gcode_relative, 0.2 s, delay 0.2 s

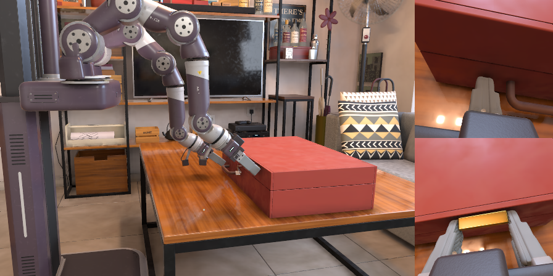R 552 -213 130, 74 1 -67, 0 -100 -1, 60. L 548 135 58, 80 0 -59, 0 -100 0, 0. Base. Camera 178 -1238 423, 22 96 -18, 98 -22 0

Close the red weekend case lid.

T1 G91 G1 X4.2 Y0.2 Z0.1 A0.0 B0.0 C0.0 S49.9
T2 G91 G1 X4.4 Y-0.1 Z0.5
